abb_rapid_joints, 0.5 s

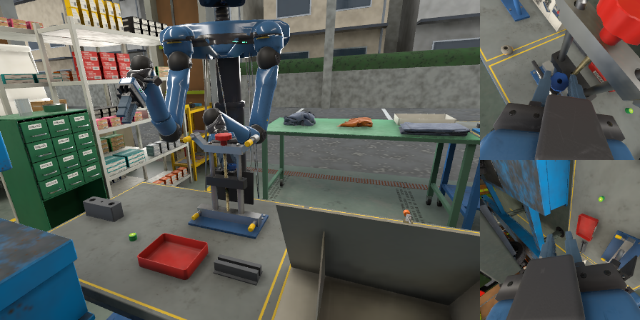R joints 5 30 125 0 -108 90, 621 -264 1122, 73 -6 -68, -68 6 -73, 22. L joints -35 12 108 -44 -89 53, 569 58 940, 71 35 -61, 47 -88 4, 34. Torso joints 633. Base. Camera 1414 147 1231, -95 -6 -31, -5 100 -4
T_ROB_R: MoveAbsJ [5.2,30.1,125.1,0.5,-108.4,90.0], vmax, fine, tool0;
T_ROB_R: g_MoveTo 21.9;
T_ROB_L: MoveAbsJ [-35.5,12.3,107.6,-44.2,-89.2,52.7], vmax, fine, tool0;
T_ROB_L: g_MoveTo 34.2;
Set_torso [633.0];
Set_base [0.0,0.0,0.0];

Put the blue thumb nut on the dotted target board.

T_ROB_R: MoveAbsJ [5.3,30.2,124.9,0.5,-108.3,90.0], vmax, fine, tool0;
T_ROB_L: MoveAbsJ [-16.2,1.9,120.3,3.7,-70.2,-3.8], vmax, fine, tool0;
T_ROB_L: g_MoveTo 0.2;
Set_base [-0.1,0.0,0.0];
